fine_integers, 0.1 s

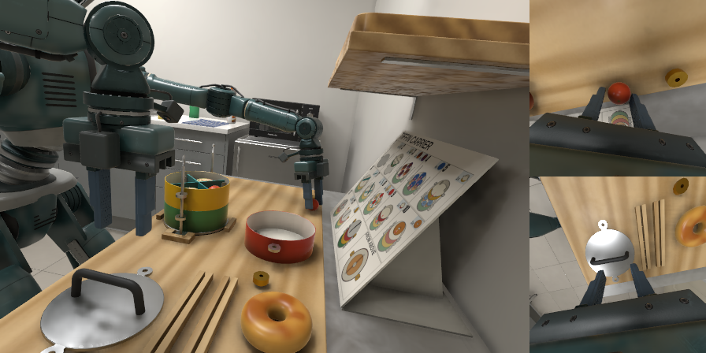R 434 -298 962, 1 1 -100, 100 1 1, 44. L 678 198 857, 21 -11 -97, 51 86 1, 44. Base. Camera 650 -600 1127, -14 96 -26, 98 18 11
43419,-29784,96183,-22144,-22281,-115,4430,67821,19806,85704,7634,28059,-801,4364,0,0,0

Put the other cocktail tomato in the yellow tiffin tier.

43419,-29783,96184,-22143,-22279,-112,4430,67816,19791,85722,7634,28057,-802,3964,19,-2,-2
